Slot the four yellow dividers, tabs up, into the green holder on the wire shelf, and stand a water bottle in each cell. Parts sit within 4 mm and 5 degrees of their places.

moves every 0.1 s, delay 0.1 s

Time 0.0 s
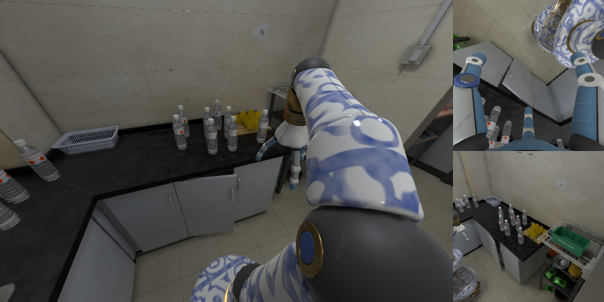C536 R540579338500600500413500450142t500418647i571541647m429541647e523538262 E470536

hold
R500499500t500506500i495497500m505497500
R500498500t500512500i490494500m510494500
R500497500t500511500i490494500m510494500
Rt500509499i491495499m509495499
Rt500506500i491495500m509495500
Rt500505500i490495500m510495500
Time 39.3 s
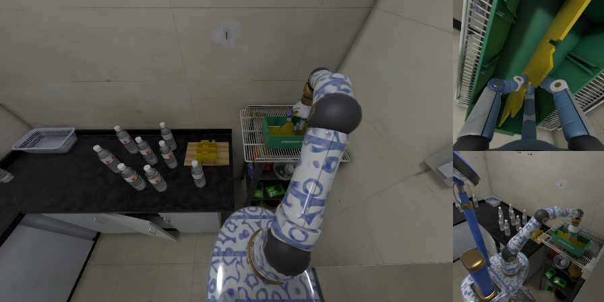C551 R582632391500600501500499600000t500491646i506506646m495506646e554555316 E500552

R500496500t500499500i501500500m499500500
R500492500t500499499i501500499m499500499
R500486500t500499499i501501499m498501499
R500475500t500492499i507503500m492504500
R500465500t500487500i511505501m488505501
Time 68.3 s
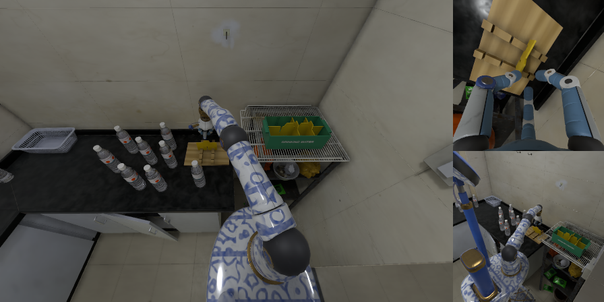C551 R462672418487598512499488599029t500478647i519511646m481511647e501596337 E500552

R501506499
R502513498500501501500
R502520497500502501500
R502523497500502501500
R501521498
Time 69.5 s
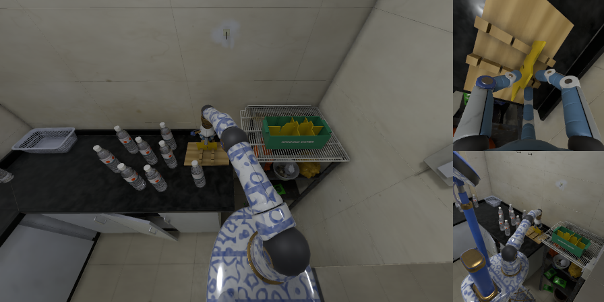C551 R463684417486598512501488599029t500478647i519511646m481511647e502599337 E500552

Rt500506500i496498500m505497500
Rt500506500i496498500m505498500
Rt500505500i496498500m505498500
Rt500506500i496498500m505497500
Rt500506500i496497500m505497500
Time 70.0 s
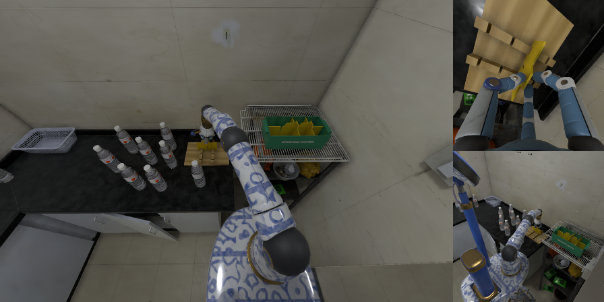C551 R463684417486598512501488599012t500488647i513508647m488507647e502599337 E500552

Rt500504500i496497500m505497500
Rt500500499i498499500m506496499
Ri500500499m507495499
Rt500510495i491494495m510493494
Rt500524487i476486482m524485480
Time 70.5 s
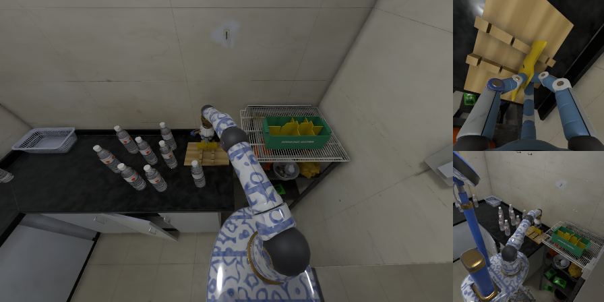C551 R463683417486598512501488599006t500488647i511506646m493505648e502599337 E500552

Rt500534477i465480468m534479463
Rt500535474i465478464m535477459
R500497500m534476460
R500491500i467478465
R500482500
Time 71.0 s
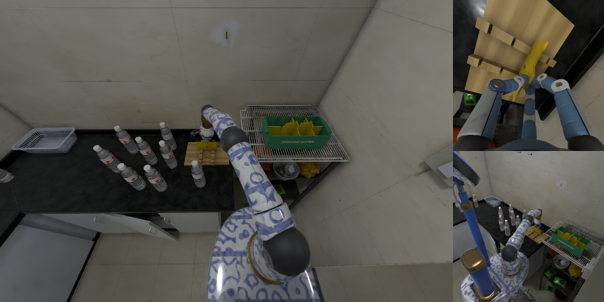C551 R463683417486598512501488599000t500492646i506506644m496506646e502598337 E500552

R500471500500501500500
R503460499500505500500
R507451496500510501500i466478465m533476462
R511447494500513501500
R516445493500514501500
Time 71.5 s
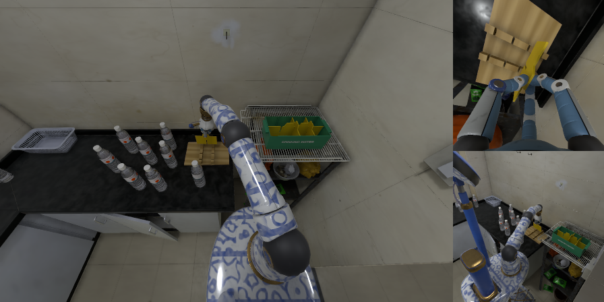C551 R465664416486598514511488599000t500492646i506506644m496506646e504583333 E500552

R519446491500514501500
R522448491500514501500
R524449490499515501500
R527451490499515501500
R530452490499516501500
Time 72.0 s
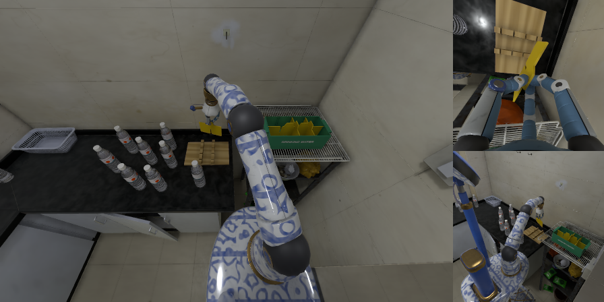C551 R474639412487598517534488593000t500492646i506506644m496506646e508567325 E500552

R533455489499516501500
R537457489500517501500
R539460489500517501500
R542463489499517501500
R545466490499518501500
